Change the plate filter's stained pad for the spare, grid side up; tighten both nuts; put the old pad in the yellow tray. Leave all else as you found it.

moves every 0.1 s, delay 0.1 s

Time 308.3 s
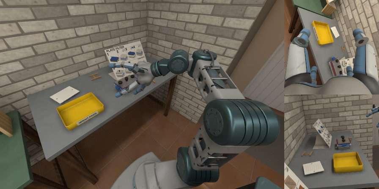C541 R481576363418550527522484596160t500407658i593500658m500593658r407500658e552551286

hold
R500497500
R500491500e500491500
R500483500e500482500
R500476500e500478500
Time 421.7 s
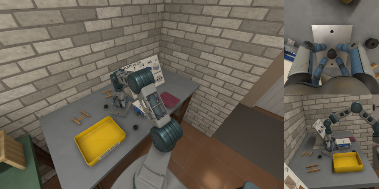C541 R459666406500600500451501587048t500466657i533500657m500533658r467500657e499571354

Rt500505500i494500500m500494500r506500500
Rt500511500i488500500m500488500r512500500
R500500500t500511500m500488500r512500500
Rt500512500i488500500m500487500r512500500
Rt500503499i495500498m500494498r505500498
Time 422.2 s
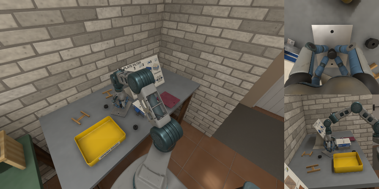C541 R459666406500600500451501587030t500475657i525500658m500525658r475500658e500571354

Rt500509495i483500491m500483491r515500492
Rt500517489i470500481m500470480r528500482
Rr527500483
Rt500515491i472500483m500473483r525500484
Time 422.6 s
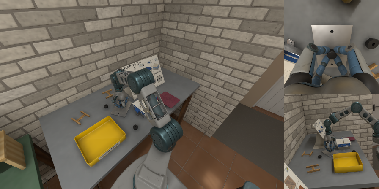C541 R459666406500600500451501587023t500479656i522500657m500521657r480500656e500571354

Rr525500485
Rt500515492
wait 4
R501498499
hold
hold
hold
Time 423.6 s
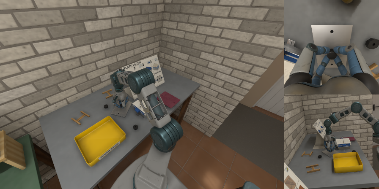C541 R459666405500600500451500587023t500479655i522500657m500521657r480500656e500571354

R499490500e503500497
R500481500500501500500
R501469500500503500500t500517491i469500480m500469480r528500482
R503459500500506500500t500520489i465500477m500466477r532500479
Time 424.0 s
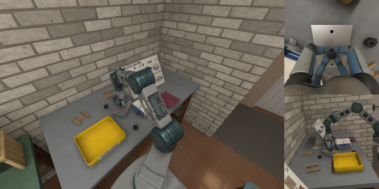C541 R459663405500600500451500587023t500479655i522500657m500521657r480500656e501570353

R508453500500509500500t500522487i462500473m500463473r535500475
R515452500500511500500
R525456500500513500500
R534463500500513500500
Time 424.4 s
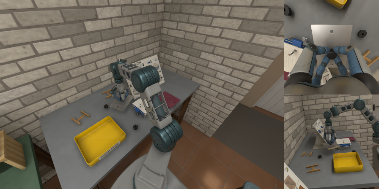C541 R463645406500600500462500593022t500480655i522500657m500521657r481500656e505564349

R542473499500512500500
R546482499500511500500
R549491500500510500500
R550496500500510500500
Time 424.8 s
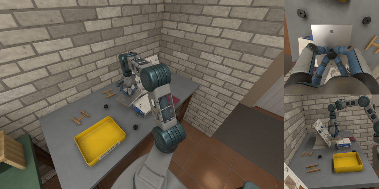C541 R480633406500600500480500598022t500480655i522500657m500521657r481500656e516559343

R551499500499510499500e526499491
R549500500500509499500
R542503499500508500500
R531506499500507500500
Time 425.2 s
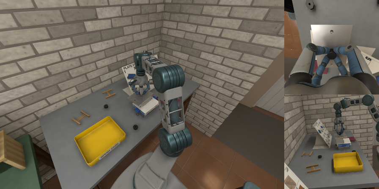C541 R501633406500600500494500600022t500480655i521500657m500521657r481500656e527558339

R517510500500504500500
R506512500
R500508500
hold
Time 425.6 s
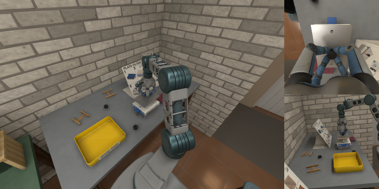C541 R510638406500600500501500600022t500480655i522500657m500521657r481500656e531558338

hold
R500497499
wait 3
R500498499
hold
hold
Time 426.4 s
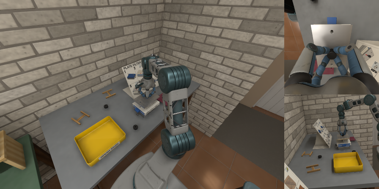C541 R510639406500600500500500600022t500480655i522500657m500521657r481500656e531558338

Rt500521488i462500472m501463473
hold
R500499500
R499501501500501500500
R499503501
R499505500
R500506500
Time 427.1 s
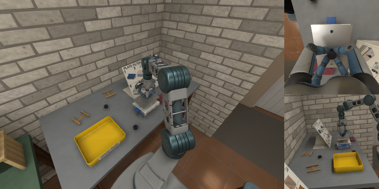C541 R509640406500600500501500600022t500480655i521500657m500521657r481500656e530558339

R500506500
R500504500
R500501500
hold
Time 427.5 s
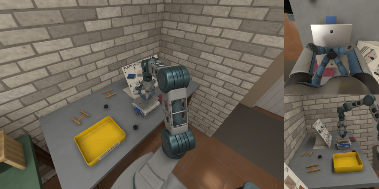C541 R509643406500600500501500600022t500480655i521500656m500521657r481500656e530559340

hold
R500504500m501463472
R500510500m501463472
R500512500m501463472
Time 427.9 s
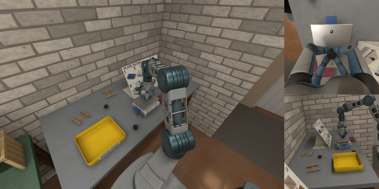C541 R509645406500600500501500600022t500480655i521500656m500521657r481500656e530559340

R500511500t500516492i470500481m501470481r527500483
R500506500t500505498i489500495m500489495r510500495
R500502500t500499500i501500500m500501500r499500500
Rt500497500i503500500m500503500r497500500
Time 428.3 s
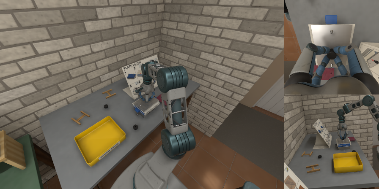C541 R509649406500600500501500600023t500479656i522500657m500521657r480500656e530560342

Rt500495500i505500500m500505500r495500500
Rt500489501i510500500m500512500r488500501
Rt500488501i510500500r488500501
Rt500493501i507500500m500507500r492500500
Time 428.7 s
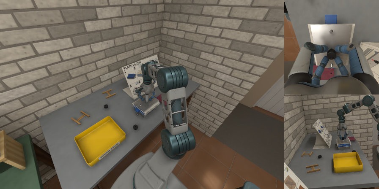C541 R509650406500600500501500600039t500470656i529500657m500529657r472500657e530560341

Ri502500500r497500500
hold
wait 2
R500486500
R499475497500497500500
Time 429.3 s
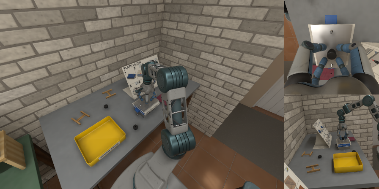C541 R509649406500600500501500600048t500466657i533500657m500533657r467500657e530560341

R493477482500481500500
R485486466500465500500
R480493454500457499500
R479496449500454499500
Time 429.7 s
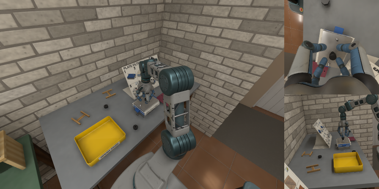C541 R505641397500600501467499594048t500466657i533500657m500533657r467500657e531556334

R478499447499453500500
R478502447499453500500
R479508450499452500500
R480515454499450500500
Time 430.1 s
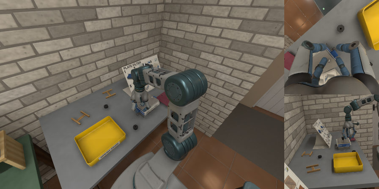C541 R496641374500600501414499551048t500466657i533500657m500533657r467500657e534552319

R484524462499449500500
R488530471499451500500
R493530483499461500500
R497526493499472500500
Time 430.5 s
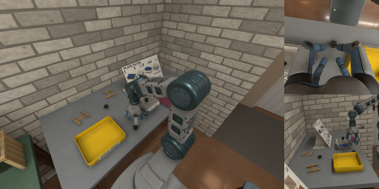C541 R490652359500600500402500480048t500466657i533500657m500533657r467500657e535551314

R499515498500485500500
R500505499
R500500499
hold
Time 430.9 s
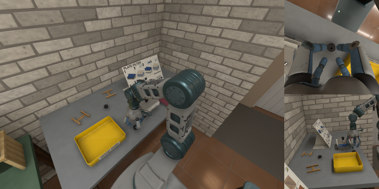C541 R490657358500600500407500462048t500466657i533500657m500533657r467500657e532551316

hold
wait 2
R499511501e496505504
R499521502
R499522502
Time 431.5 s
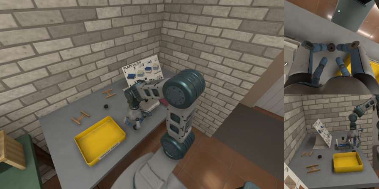C541 R490658358500600500407500463048t500466657i533500657m500533657r467500657e532552317

R500518501
R501516500500500500500
R500514500
R500508500
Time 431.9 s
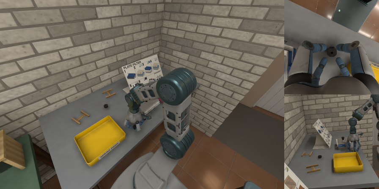C541 R490667359500600500407500462048t500466657i533500657m500533657r467500657e528553321

hold
hold
Rt500505500i495500500m500495500r505500500
Rt500511500i489500500m500489500r511500500
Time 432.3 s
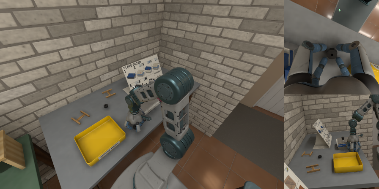C541 R490669359500600500407500462048t500466657i533500657m500533657r467500657e526553322

R500501500r511500500
Rt500502499i496500499m500496499r504500499
Rt500510495i483500492m500483492r517500492
Rt500520489i469500481m500469481r531500481
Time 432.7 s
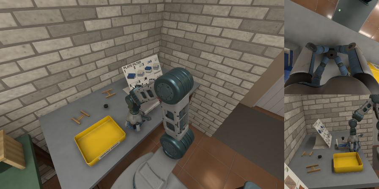C541 R490669359500600500407500462032t500474657i526500657m500526658r474500658e526553322

Rt500525486i462500475m500462475r538500475
hold
hold
R500492500
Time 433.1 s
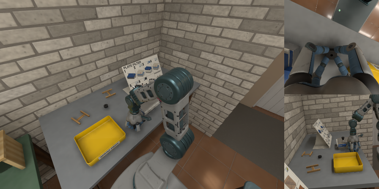C541 R490669359500600500407500462028t500476655i524500656m500524656r476500656e526553322

R500483500500499500500
R501471501500494500500
R502462504500488500500
R505457511500484500500
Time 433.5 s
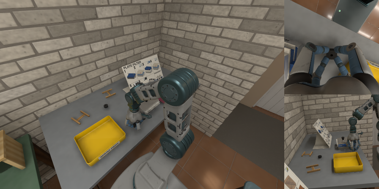C541 R490662359500600500409500459028t500476655i524500656m500524656r476500656e530552319

R509455518500481500500
R514460527500479499500
R519467534500478499500
R522478541499479499500
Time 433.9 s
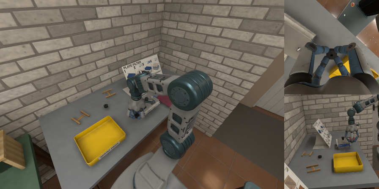C541 R493644366499600501423500436028t500476655i524500656m500524656r476500656e536551314

R524486545500480499500
R525493546500482500500e498505527
R526497546500483500500e500508530
R527500547501484500500
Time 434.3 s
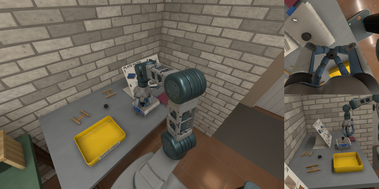C541 R503637384500600499445499417028t500476655i524500656m500524656r476500656e535553322

R525502548501484499500
R524503547501483499500
R524503546501484500500
R521506539501485500500
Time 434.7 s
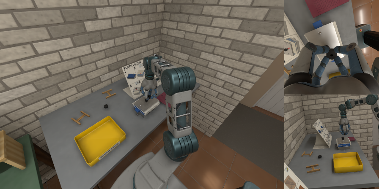C541 R514637404500600499467499406028t500476655i524500656m500524656r476500656e533558337

R516509530501487500500
R509512517
R503514506t500522488r537500475
R500510501
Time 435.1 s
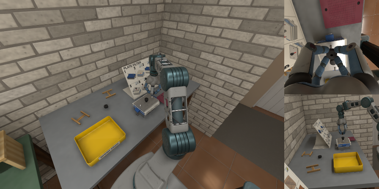C541 R521641417500600499483499401028t500477655i524500656m500524656r476500656e533564348

R499504500
hold
hold
R500500500500493500500
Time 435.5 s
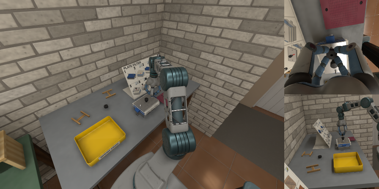C541 R521644418500600500483500401028t500476655i524500656m500524656r476500656e533564348

R500502500500487500500
R500504500500490500500
R500505499
R501506499
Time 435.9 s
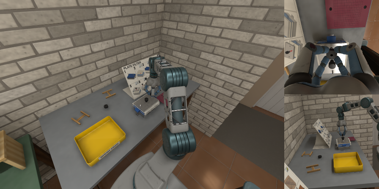C541 R521645418500600499496499400028t500476655i524500656m500524656r476500656e533564348

R501506500
hold
R500501500
hold
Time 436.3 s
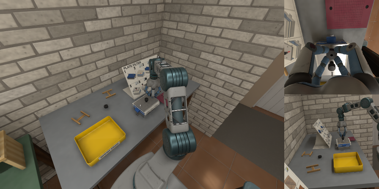C541 R521647417500600499496499400028t500476655i524500656m500524656r476500656e533565348

hold
R500505500
R500510501500504500500
R500508501500524500500
R500503500500546500500e500500500
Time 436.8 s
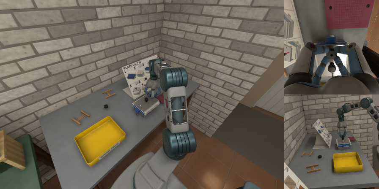C541 R521649418500600500494500400028t500476655i523500656m500524656r476500656e533565349

R500502500500556500500
R501501500500558500500
R500501500500559499500
R500502500500559499500e498499499
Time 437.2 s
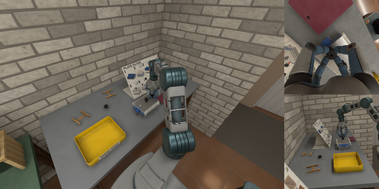C541 R521649418500600500428500431028t500476655i523500656m500523656r476500656e533564349

R501502500500558500500
R501501500500558500500
R501502500500559500500
R501502500500559500500
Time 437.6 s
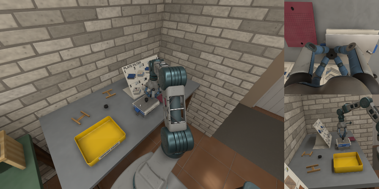C541 R521649418500600500401500510028t500476655i524500656m500523656r476500656e532564349

R501502500499558500500
R501502500499558500500e498500502
R501502500500559500500
R501501500500559500500t500521489i463500475m500463475
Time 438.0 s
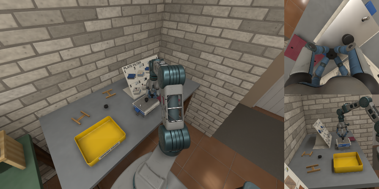C541 R521649418500600500443500582028t500476655i524500656m500523656r477500656e531562350

R501502500499558500500
R501502500499558500500
R501502500500558500500e498499501
R501502500500559500500
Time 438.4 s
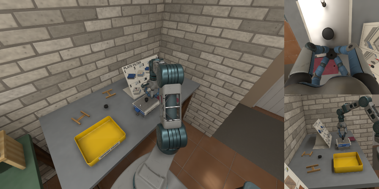C541 R521649418500600500525500597028t500476655i524500656m500523656r477500656e529561350

R501502500500559500500
R500502500500558500500
R500502500500558500500
R501502500500558500500e498499501
